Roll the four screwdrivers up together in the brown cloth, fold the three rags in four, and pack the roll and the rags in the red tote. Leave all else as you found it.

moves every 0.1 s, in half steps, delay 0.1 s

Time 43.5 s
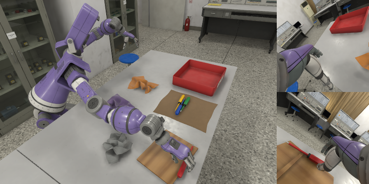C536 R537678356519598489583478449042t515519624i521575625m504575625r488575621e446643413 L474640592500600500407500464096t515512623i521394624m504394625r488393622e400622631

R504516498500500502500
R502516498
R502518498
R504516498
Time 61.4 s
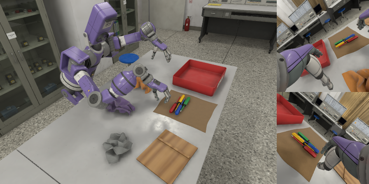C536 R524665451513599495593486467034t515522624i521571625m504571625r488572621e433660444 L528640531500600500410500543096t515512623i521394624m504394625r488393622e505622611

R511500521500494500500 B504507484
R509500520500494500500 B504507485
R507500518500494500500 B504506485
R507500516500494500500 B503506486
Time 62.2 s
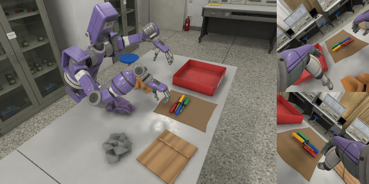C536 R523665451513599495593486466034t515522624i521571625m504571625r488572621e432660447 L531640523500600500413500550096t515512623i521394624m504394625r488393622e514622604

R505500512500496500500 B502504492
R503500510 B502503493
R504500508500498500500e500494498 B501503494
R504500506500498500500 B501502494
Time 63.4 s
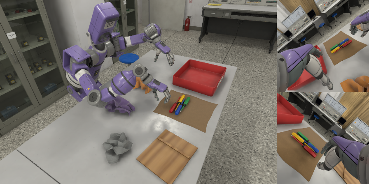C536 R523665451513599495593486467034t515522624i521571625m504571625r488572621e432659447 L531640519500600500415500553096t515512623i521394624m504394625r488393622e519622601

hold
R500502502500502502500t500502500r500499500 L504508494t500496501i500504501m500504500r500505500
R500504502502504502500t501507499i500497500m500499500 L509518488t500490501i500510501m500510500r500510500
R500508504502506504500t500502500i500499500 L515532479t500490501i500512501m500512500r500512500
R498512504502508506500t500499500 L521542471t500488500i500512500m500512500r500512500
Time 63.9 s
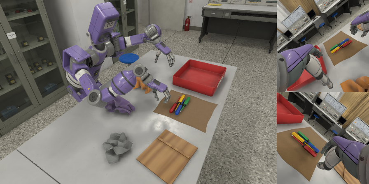C536 R523665451512599496593487465029t515526624i521569625m504571625r488571621e432659448 L533642517500600500415500553088t515505624i521402626m504401625r488401622e519624600

R498512506504510506500 L524550467t500488500i500511500m500512500r500512500
R500512504504512506500 L526550467t500488500i500511500m500512500r500512500
R500512506504512506500 L526552465t500487500i500511500m500512500r500512500
R500512506504512506500 L526552465500498500500t500488500i500511500m500512500r500512500
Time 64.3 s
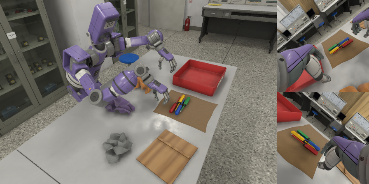C536 R523668452507600497591492459031t515524624i521570625m504570625r488571621e434659449 L537651511500600500415500553063t515492624i521415626m504414625r488414622e520628596

R498514506504512506500 L526554465t500490500i500512500m500512500r500512500
R498514506502510506500 L526552465t500492500i500505500m500505500r500505500e501518476
R500514506502508506500 L524550467t500498500i500504500m500504500r500504500
R500514506502508506500 L519544471t500497500i500502500m500502500
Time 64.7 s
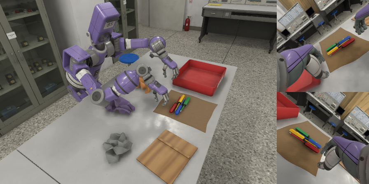C536 R522671453502600499587497451031t515524624i521570625m504570625r488571621e436660451 L543663503499600501415499552036t515479624i521428626m504428625r488428622e520633589

R502518506502506504500 L513542479i500504499
R502522506 L511540483t500491498i500506499m500503499
R502524508 L507538484t500499500i500501500m500501500
R502524508 L505536484i500498500
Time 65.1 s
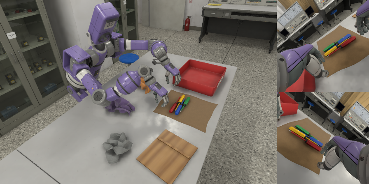C536 R523675455500600500585500448031t515524624i521570625m504570625r488571621e436662452 L546672499500600501415499552026t515474624i521433625m504431625r488430622e520637586

R504526508 L505538486
R504526508 L507536488i500498500
R502524506 L504532490
R502520504 L502526492
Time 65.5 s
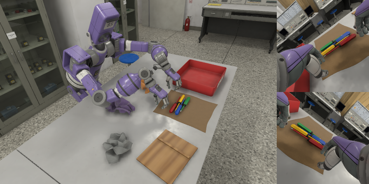C536 R523679456500600500585500448031t515524624i521570625m504570625r488571621e436664453 L547679496500600501415499552031t515476624i521430625m504430625r488430622e520640584

R502516502 L500522496
R500516502 L500518500e500502502
R500516500 L502514500
R500516500 L502514500
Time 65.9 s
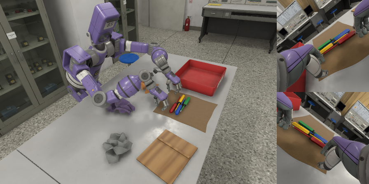C536 R523683457500600500585500448031t515524624i521570625m504570625r488571621e435666453 L547684495500600501415499552031t515476624i521430625m504430625r488430622e519642584

R500516500 L500516500
R500514500 L500514500
L500508500
hold
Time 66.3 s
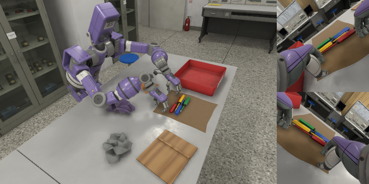C536 R523687457500600500585500448031t515524624i521570625m504570625r488571621e434668453 L547687495500600500415500552031t515476624i521430625m504430625r488430622e519644584

hold
Re498492496
Re495474482
Re491458472
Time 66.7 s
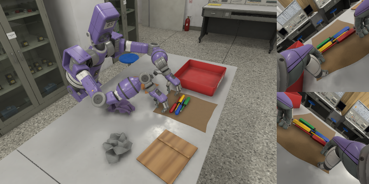C536 R523687457500600500586500448031t515524624i521570625m504570625r488571621e434666452 L547687495500600500415500552031t515476624i521430625m504430625r488430622e519643584

R500500498e490448467
Re490444469
Re491442472
Re493442476
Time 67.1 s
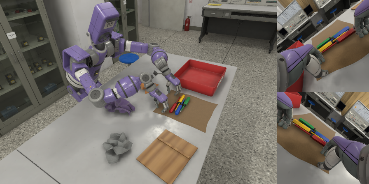C536 R523687457500600499585500448031t515524624i521570625m504570625r488571621e432654446 L547687495500600500415500552031t515476624i521430625m504430625r488430622e519644584

Re495442482
Re497444486 L500500500
Re498458492
hold
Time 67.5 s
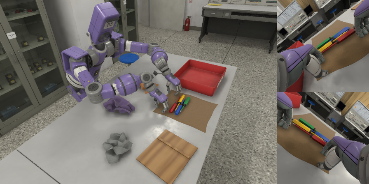C536 R523687457500600500585500448031t515524624i521570625m504570625r488571621e431644443 L547687495500600500415500552031t515476624i521430625m504430625r488430622e519644584

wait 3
R500502500 L500502500
R500504500 L500504500
R500506500 L500506500
Lm500499500
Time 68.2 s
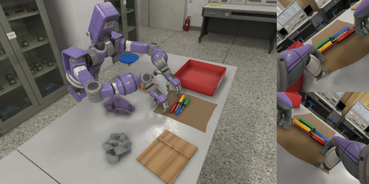C536 R523687457500600500585500448031t515524624i521570625m504570625r488571621e431643443 L547687495500600500415500552031t515476624i521430625m504431625r488430622e519643584

L500506500
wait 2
Rt500504500i500495500m500495500r500495500 Lt500495500i500504500m500505500r500505500
R502504498 L502504498
Ri500495500m500495500r500495500 L504504498t500495500i500504500m500505500r500505500
R504504496t500504500i500495500m500495500r500495500 L504504498t500495500i500504500m500505500r500505500
R504504496t500504500i500495500m500495500r500495500 L504504498i500504500m500505500r500505500
